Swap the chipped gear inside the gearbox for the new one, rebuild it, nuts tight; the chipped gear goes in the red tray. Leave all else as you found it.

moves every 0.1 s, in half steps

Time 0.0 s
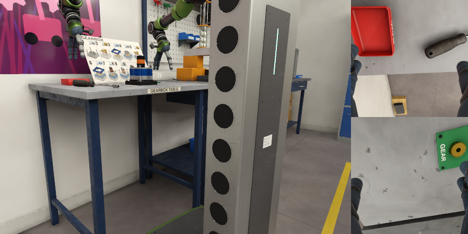C512 R483495582500600500438500578126t500425646i512574647m488574647e523408532 L386484517500600500562500422126t500575645i512426647m488426647e429398469

R502498497 L505496496
R502492497e494486506 L505492496e494486506
R502480497e494476506 L505480496e494474506
R502470497e496466507 L503470495e494462506
R502468497e496462507 L503466495e494460506
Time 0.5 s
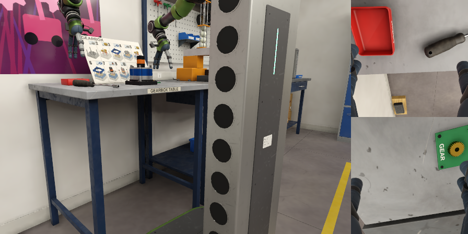C512 R483492582500600500438500578126t500425646i512574647m488574647e523406532 L387482517500600500562500422126t500575645i512426647m488426647e429396469

Re493470508 Le494470506
hold
hold
hold
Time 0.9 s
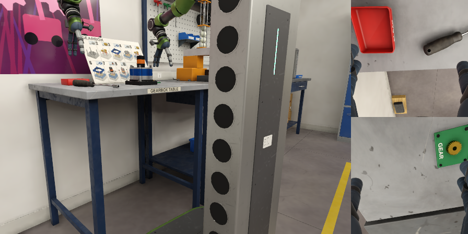C512 R483490582500600500438500578126t500425646i512574647m488574647e523404532 L387479517500600500562500422126t500575645i512426647m488426647e429393469

R490498497513498510500 L487500502508488514500t500495500i500505500m500505500
R480496490525496520500 L475504503516472528500t500488500i500512500m500512500
R473492475535494528500 L467506497522456541500t500488500i500512500m500512500
R472478460540492531500 L467502485524444545500t500489500i500511500m500511500
